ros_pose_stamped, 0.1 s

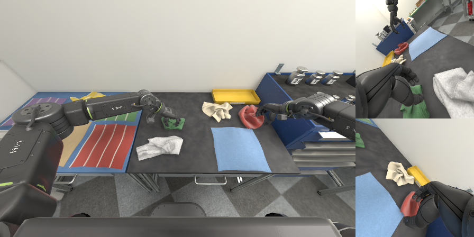R 496 -409 953, 0 0 -100, 98 18 0, 44, tips 13 11 104, 18 67 105, 3 68 105, -11 68 102, -23 70 92. L 500 29 902, 0 0 -100, -17 98 0, 26, tips 12 -20 104, 20 -59 105, 5 -59 105, -9 -33 56, -18 -33 50. Base. Head 0 50. Camera 131 -2 1396, 64 0 -77, 0 -100 0
right_pose: {position: {x: 0.4962, y: -0.4092, z: 0.9525}, orientation: {x: -0.641, y: -0.767, z: -0.001, w: 0.000}}
right_gripper: {position: 0.0444}
right_thumb: {thumb_x: 0.0125, thumb_y: 0.0108, thumb_z: 0.1042}
right_index: {index_x: 0.0175, index_y: 0.0674, index_z: 0.1054}
right_middle: {middle_x: 0.0034, middle_y: 0.0681, middle_z: 0.1054}
right_ring: {ring_x: -0.0106, ring_y: 0.0683, ring_z: 0.1021}
right_little: {little_x: -0.0230, little_y: 0.0701, little_z: 0.0918}
left_pose: {position: {x: 0.5003, y: 0.0290, z: 0.9016}, orientation: {x: 0.087, y: -0.996, z: 0.001, w: 0.001}}
left_gripper: {position: 0.0264}
left_thumb: {thumb_x: 0.0124, thumb_y: -0.0201, thumb_z: 0.1045}
left_index: {index_x: 0.0201, index_y: -0.0592, index_z: 0.1050}
left_middle: {middle_x: 0.0049, middle_y: -0.0589, middle_z: 0.1054}
left_ring: {ring_x: -0.0086, ring_y: -0.0335, ring_z: 0.0555}
left_little: {little_x: -0.0183, little_y: -0.0328, little_z: 0.0496}
base: {forward: 0.0000, left: 0.0000, turn_left: 0.000}
head: {pan: -0.001, tilt: 0.874}

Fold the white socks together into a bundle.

right_pose: {position: {x: 0.4963, y: -0.4093, z: 0.9524}, orientation: {x: -0.641, y: -0.767, z: -0.001, w: 0.001}}
right_gripper: {position: 0.0446}
right_thumb: {thumb_x: 0.0127, thumb_y: 0.0105, thumb_z: 0.1042}
right_index: {index_x: 0.0175, index_y: 0.0679, index_z: 0.1055}
right_middle: {middle_x: 0.0034, middle_y: 0.0680, middle_z: 0.1054}
right_ring: {ring_x: -0.0106, ring_y: 0.0690, ring_z: 0.1021}
right_little: {little_x: -0.0228, little_y: 0.0706, little_z: 0.0916}
left_pose: {position: {x: 0.4991, y: 0.0337, z: 0.9011}, orientation: {x: 0.087, y: -0.996, z: 0.001, w: 0.001}}
left_gripper: {position: 0.0265}
left_index: {index_x: 0.0201, index_y: -0.0593, index_z: 0.1050}
left_middle: {middle_x: 0.0049, middle_y: -0.0582, middle_z: 0.1053}
left_ring: {ring_x: -0.0086, ring_y: -0.0334, ring_z: 0.0555}
left_little: {little_x: -0.0174, little_y: -0.0322, little_z: 0.0497}
base: {forward: 0.0002, left: 0.0000, turn_left: 0.000}
head: {pan: 0.001, tilt: 0.874}
